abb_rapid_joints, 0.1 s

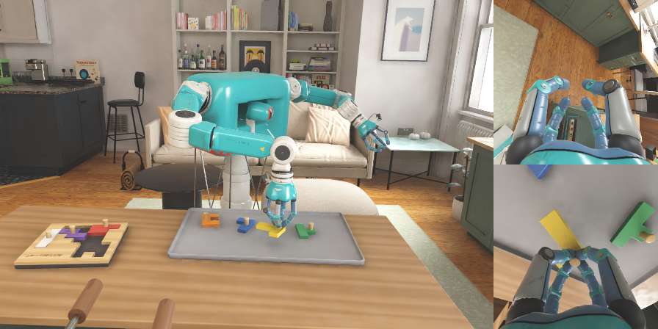R joints 65 57 -64 81 81 -83 8, 554 -348 73, 0 -1 -100, 88 47 0, 7, tips 0 -11 121, 10 0 121, 0 9 121, -11 0 121. L joints 27 78 -32 133 -151 74 84, 497 371 178, 75 16 -65, 60 27 76, 30, tips 0 22 123, 22 0 123, 0 -21 123, -21 0 123. Torso joints 413. Base. Camera 1205 -1142 533, -68 68 -27, 71 71 2
T_ROB_R: MoveAbsJ [64.8,56.8,-64.3,80.7,80.7,-83.3,7.9], vmax, fine, tool0;
T_ROB_R: g_MoveTo 7.2;
T_ROB_R: Set_thumb [0.0,-11.4,121.2];
T_ROB_R: Set_index [10.0,0.0,120.8];
T_ROB_R: Set_middle [0.0,9.2,120.6];
T_ROB_R: Set_ring [-10.5,0.0,120.5];
T_ROB_L: MoveAbsJ [27.1,77.6,-32.3,133.2,-151.1,73.8,84.0], vmax, fine, tool0;
T_ROB_L: g_MoveTo 29.6;
T_ROB_L: Set_thumb [0.0,21.7,123.1];
T_ROB_L: Set_index [21.6,0.0,123.2];
T_ROB_L: Set_middle [0.0,-21.3,122.6];
T_ROB_L: Set_ring [-21.3,0.0,123.0];
Set_torso [412.8];
Set_base [0.0,0.0,0.0];

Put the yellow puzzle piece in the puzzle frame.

T_ROB_R: MoveAbsJ [62.9,63.6,-62.5,88.7,82.4,-84.1,7.1], vmax, fine, tool0;
T_ROB_R: g_MoveTo 0.0;
T_ROB_R: Set_thumb [0.0,1.1,113.8];
T_ROB_R: Set_index [-8.8,0.0,109.1];
T_ROB_R: Set_middle [0.0,-9.4,108.2];
T_ROB_R: Set_ring [8.1,0.0,109.0];
T_ROB_L: MoveAbsJ [27.1,77.6,-32.3,133.3,-151.1,73.9,84.0], vmax, fine, tool0;
T_ROB_L: Set_index [21.7,0.0,123.2];
T_ROB_L: Set_middle [0.0,-21.4,122.6];
T_ROB_L: Set_ring [-21.1,0.0,122.9];
Set_base [0.2,0.0,0.0];
